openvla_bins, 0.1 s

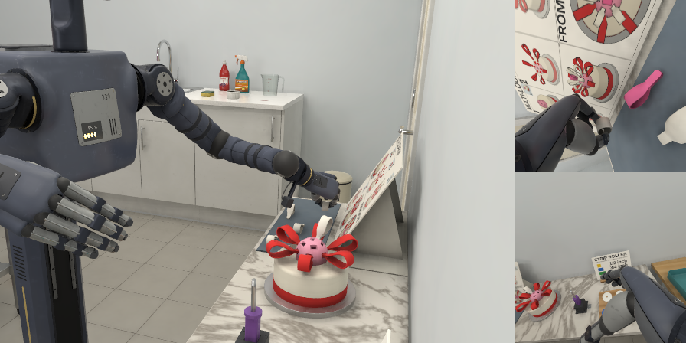R -211 53 586, 42 44 79, 82 18 -54, 96, tips 15 -12 123, 21 106 124, 4 106 125, -13 107 122, -28 104 102. L 206 98 1384, 16 49 86, -97 -10 24, 1, tips 15 -34 124, 16 -56 126, 7 -44 70, -9 -40 62, -21 -40 56. Base. Camera 545, 2 -96 -29

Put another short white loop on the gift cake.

128 128 128 128 128 128 255 128 128 128 128 128 128 128 128 128 128 128 128 128 128 128 127 122 123 126 135 131 0 128 128 128 128 128 128 128 128 128 128 128 128 128 128 128 128 128 128
